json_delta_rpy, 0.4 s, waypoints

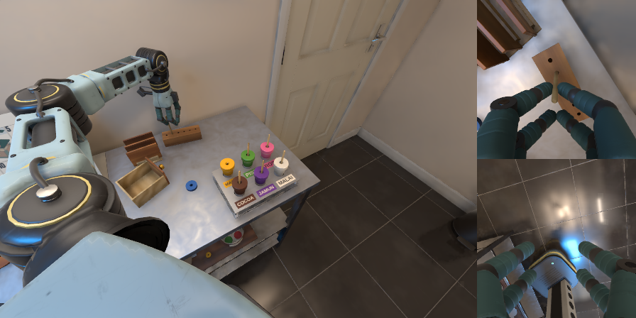R 478 -449 976, 0 -1 -100, -64 -77 1, 48, tips 19 -32 131, 19 32 132, -19 32 131, -19 -32 131. L 439 596 955, 0 1 -100, 89 45 0, 3, tips 19 8 132, 19 -11 132, -19 -7 132, -19 7 132. Base. Head 36 50. Camera 116 46 1421, 52 38 -77, 59 -81 0

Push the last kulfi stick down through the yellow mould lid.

{"right": {"position": {"x": 0.0, "y": 0.1, "z": 0.0}, "thumb": {"thumb_x": 0.2, "thumb_y": 0.2, "thumb_z": -0.2}, "index": {"index_x": 0.0, "index_y": -0.1, "index_z": 0.1}, "middle": {"middle_x": 0.0, "middle_y": -0.1, "middle_z": 0.1}, "ring": {"ring_x": 0.0, "ring_y": 0.1, "ring_z": 0.1}}, "left": {"position": {"x": 0.4, "y": -0.1, "z": 8.1}, "grip": 0.00, "thumb": {"thumb_x": 0.0, "thumb_y": -5.7, "thumb_z": -2.9}, "index": {"index_x": 0.0, "index_y": 8.7, "index_z": -3.7}, "middle": {"middle_x": 0.0, "middle_y": 5.1, "middle_z": -3.5}, "ring": {"ring_x": 0.0, "ring_y": -5.1, "ring_z": -3.5}}, "base": {"forward": 0.2, "left": -0.1, "turn_left": 0.0}}
